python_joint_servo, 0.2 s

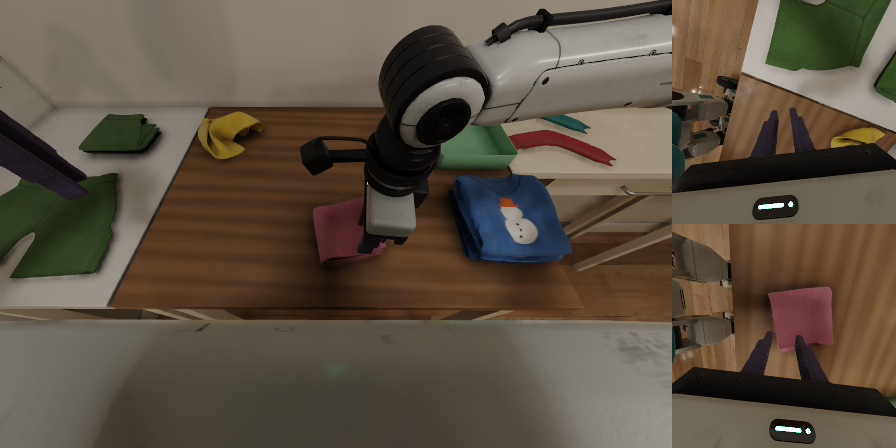R joints 101 27 -92 126 94 -84 12, 331 -52 76, 9 6 -99, 99 -7 9, 42. L joints 91 79 -63 114 100 -113 -23, 363 391 174, 4 0 -100, 87 50 3, 22. Torso joints 268. Base. Head 0 58. Camera 139 0 422, 53 0 -85, 0 -100 0
right.servo_j([1.766, 0.480, -1.610, 2.195, 1.644, -1.467, 0.214])
right.gripper.move(0.042)
left.servo_j([1.586, 1.372, -1.107, 1.989, 1.753, -1.978, -0.398])
left.gripper.move(0.022)
torso.move(0.268)
base.move(0.000, 0.000, 0.000)
head.move(0.002, 1.018)

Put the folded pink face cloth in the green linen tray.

right.servo_j([1.762, 0.441, -1.626, 2.215, 1.591, -1.469, 0.142])
right.gripper.move(0.047)
